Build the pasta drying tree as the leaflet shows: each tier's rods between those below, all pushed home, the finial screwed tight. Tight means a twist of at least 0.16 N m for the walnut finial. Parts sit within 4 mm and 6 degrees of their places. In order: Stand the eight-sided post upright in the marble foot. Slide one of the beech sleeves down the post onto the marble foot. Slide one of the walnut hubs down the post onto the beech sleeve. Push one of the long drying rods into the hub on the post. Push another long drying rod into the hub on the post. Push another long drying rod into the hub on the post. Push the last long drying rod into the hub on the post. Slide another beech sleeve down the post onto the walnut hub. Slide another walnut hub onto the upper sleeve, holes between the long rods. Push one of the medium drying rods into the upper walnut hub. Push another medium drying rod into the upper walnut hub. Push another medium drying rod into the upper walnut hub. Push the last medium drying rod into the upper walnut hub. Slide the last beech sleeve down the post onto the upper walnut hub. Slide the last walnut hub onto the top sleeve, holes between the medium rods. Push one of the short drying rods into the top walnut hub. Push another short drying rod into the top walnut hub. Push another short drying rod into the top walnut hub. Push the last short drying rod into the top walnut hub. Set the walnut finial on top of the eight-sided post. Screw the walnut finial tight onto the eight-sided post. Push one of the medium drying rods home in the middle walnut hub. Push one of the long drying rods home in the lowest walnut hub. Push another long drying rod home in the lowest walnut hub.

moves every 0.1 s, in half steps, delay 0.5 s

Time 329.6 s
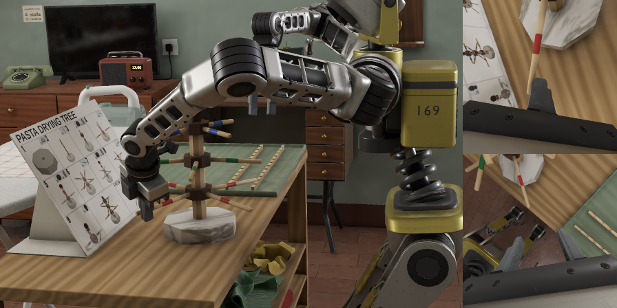C514 R513590714491597476439513578060e558541787 L449628639495589545560539430000e499542575

L504486483
L509468470
L508448460
L506432456497500501500
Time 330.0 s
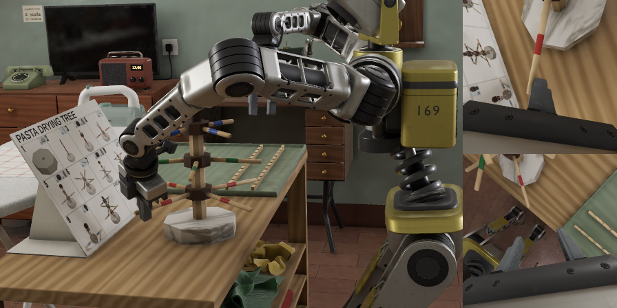C514 R513590714491597476439513578060e558541787 L448628640495589545560539430000e498542576

L510418446493504500500
L519410440488508499540
L528404434486510500540
L533402431483510500540
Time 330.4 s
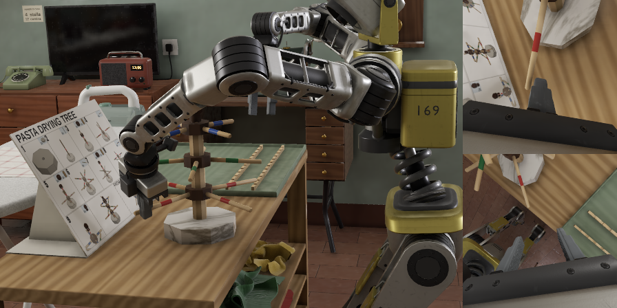C514 R513590714491597476439513578060e558541787 L449625637495589545560539430000e501541573

L535404432480512501540
L532410435481512499535
L526430448487510498500
L519450462491506499500
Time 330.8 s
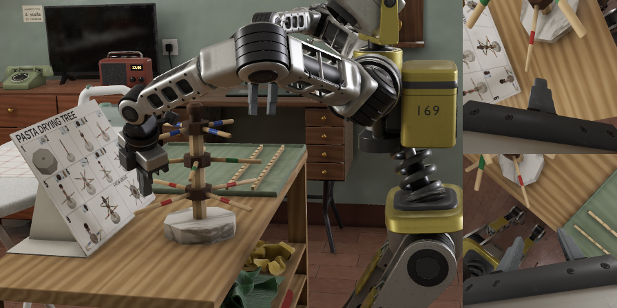C514 R513590714491597476439514578060e558541787 L451608626496591541558536427005e510534566

L509474480493504500500
hold
hold
hold
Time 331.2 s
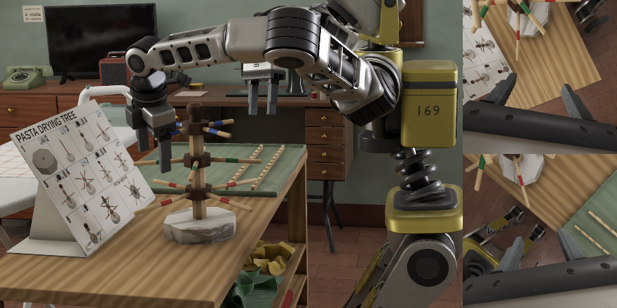C514 R514590714491597476439514578060e558541787 L458588612498595530552527419080e522528559

hold
hold
hold
hold
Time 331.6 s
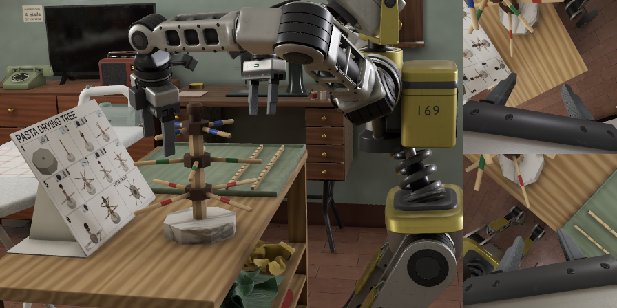C514 R514590714491597476439513578060e558541787 L461581607499597526549523416080e525527558

hold
hold
hold
hold
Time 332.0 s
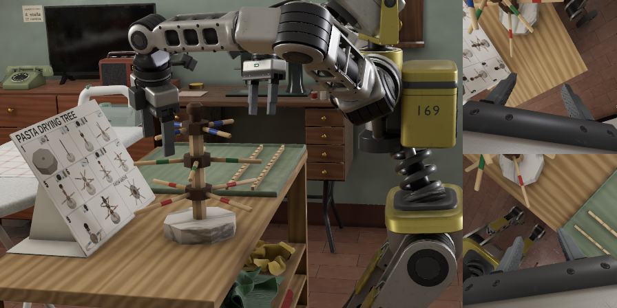C514 R513590714491597476439513578060e558541787 L461581607499597525549523416080e525527558

hold
hold
hold
hold
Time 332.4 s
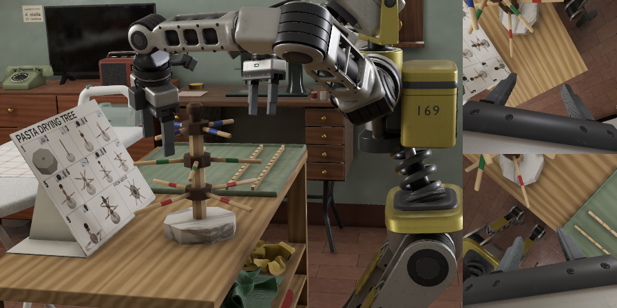C514 R513590714491597476439513578060e558541787 L461581607499597525549523416080e525527558

done
